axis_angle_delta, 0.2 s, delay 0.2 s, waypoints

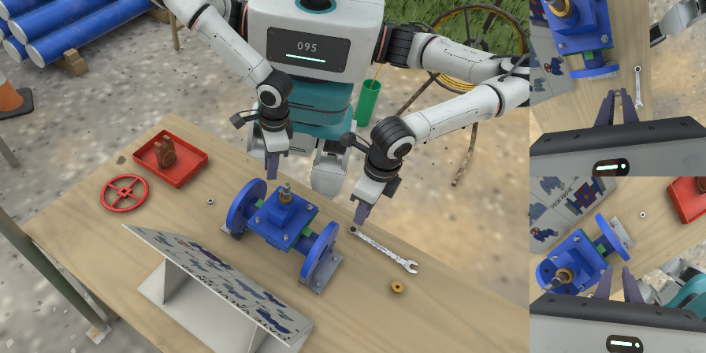R 369 -30 203, 1 0 -100, -91 -41 -1, 22. L 459 208 217, -1 1 -100, -93 37 1, 16. Base. Camera 991 87 962, -61 -13 -78, -24 97 3

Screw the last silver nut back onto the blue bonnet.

right position: 0.1 -5.4 -0.7; rotation: -0.02 0.10 1.00 5.0; gripper: 3.2
left position: 2.2 -5.4 0.0; rotation: -0.73 -0.68 0.02 0.5; gripper: 0.0
base: 0.0 0.0 0.0
